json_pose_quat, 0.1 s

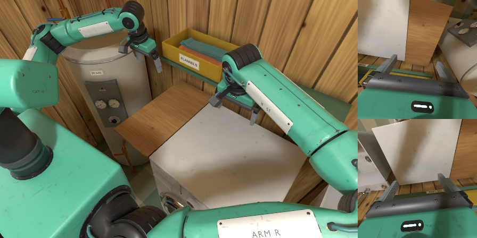R 521 -266 414, 18 -3 -98, 12 99 -1, 110. L 581 142 421, 19 -2 -98, 12 99 0, 108. Base. Camera 52 -377 899, 54 39 -75, 56 -83 -3
{"right": {"position": [0.521, -0.266, 0.414], "rotation": [0.093, 0.061, 0.994, -0.011], "gripper": 0.110}, "left": {"position": [0.581, 0.142, 0.421], "rotation": [0.096, 0.059, 0.994, -0.004], "gripper": 0.108}, "base": [0.000, 0.000, 0.000]}

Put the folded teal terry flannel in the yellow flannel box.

{"right": {"position": [0.517, -0.273, 0.410], "rotation": [0.088, 0.061, 0.994, -0.010]}, "left": {"position": [0.578, 0.141, 0.416], "rotation": [0.091, 0.060, 0.994, -0.003]}}
